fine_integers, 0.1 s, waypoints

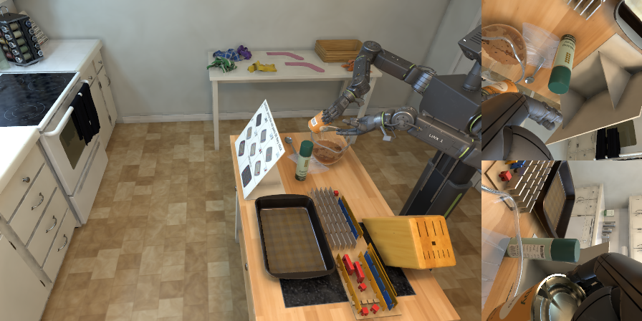R 553 -183 1149, 57 -34 -75, 52 86 0, 68, tips 14 2 105, 18 85 106, 3 80 106, -10 79 102, -23 79 90. L 655 114 1301, 93 -36 -1, 21 53 82, 81, tips 13 11 103, 20 -89 104, 5 -90 105, -9 -34 55, -18 -33 51. Base. Camera 1193 941 1894, -15 -75 -64, -98 18 3
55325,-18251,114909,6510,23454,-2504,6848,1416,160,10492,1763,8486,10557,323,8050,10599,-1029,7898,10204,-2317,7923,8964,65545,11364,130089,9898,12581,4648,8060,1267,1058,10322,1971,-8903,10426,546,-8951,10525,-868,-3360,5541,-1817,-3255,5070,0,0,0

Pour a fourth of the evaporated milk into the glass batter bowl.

55613,-18325,115701,7224,25964,-1682,5370,1423,4473,9687,1725,6554,10884,436,6334,10410,-1030,7882,10205,-2316,7927,8962,65534,11360,130098,9904,12537,4639,8060,1266,1033,10331,1973,-8903,10426,548,-8952,10525,-805,-3318,5621,-1793,-3253,5056,21,-46,2
